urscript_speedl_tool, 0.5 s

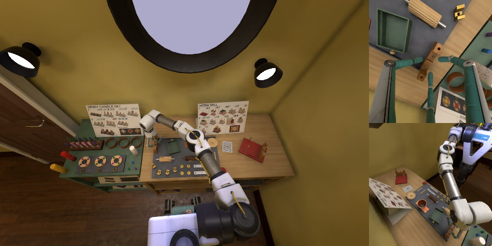R -241 1083 513, 1 100 0, -100 1 -3, 50, tips 0 -31 200, 27 16 199, -27 16 200. Base. Camera 1184, 0 84 54, 100 0 0

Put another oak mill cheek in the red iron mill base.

speedl(in_tool([-0.001, -0.002, 0.003, 0.00, 0.00, 0.00]), a=5)
rq_move(183)
set_thumb([0.000, 0.000, 0.000])
set_index([0.000, 0.000, 0.000])
set_middle([0.000, 0.000, 0.000])
set_base([0.000, 0.000, 0.000])
